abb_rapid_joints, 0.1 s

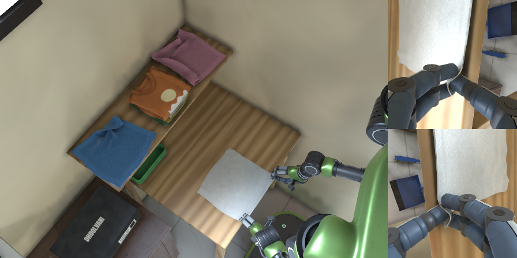R joints -10 -37 110 11 -63 -5, 312 -143 823, 73 26 -63, 66 0 75, 0, tips 0 -11 142, 12 -3 144, -12 -3 144. L joints -31 -35 109 7 -62 18, 311 96 826, 73 -25 -64, -66 0 -75, 0, tips 0 5 144, 12 -3 146, -12 -3 145. Torso joints 738. Base. Camera 204 497 2493, 29 -34 -90, -81 -58 -4
T_ROB_R: MoveAbsJ [-9.8,-37.2,109.6,11.2,-63.1,-5.2], vmax, fine, tool0;
T_ROB_R: g_MoveTo 0.0;
T_ROB_R: Set_thumb [0.0,-11.0,141.6];
T_ROB_R: Set_index [11.5,-3.0,143.5];
T_ROB_R: Set_middle [-11.5,-3.4,144.0];
T_ROB_L: MoveAbsJ [-30.7,-35.2,109.2,6.5,-61.6,18.0], vmax, fine, tool0;
T_ROB_L: g_MoveTo 0.0;
T_ROB_L: Set_thumb [0.0,5.3,143.6];
T_ROB_L: Set_index [11.5,-2.8,145.6];
T_ROB_L: Set_middle [-11.5,-2.6,145.5];
Set_torso [737.5];
Set_base [0.0,0.0,0.0];

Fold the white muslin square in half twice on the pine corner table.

T_ROB_R: MoveAbsJ [-8.9,-36.0,110.9,11.1,-66.6,-5.5], vmax, fine, tool0;
T_ROB_R: Set_thumb [0.0,11.4,129.5];
T_ROB_R: Set_index [11.5,-21.0,132.6];
T_ROB_R: Set_middle [-11.5,-21.5,132.7];
T_ROB_L: MoveAbsJ [-28.0,-34.3,110.5,7.5,-64.7,15.4], vmax, fine, tool0;
T_ROB_L: Set_thumb [0.0,-22.0,125.7];
T_ROB_L: Set_index [11.5,19.8,132.3];
T_ROB_L: Set_middle [-11.5,19.2,132.7];
Set_base [0.1,0.0,0.0];
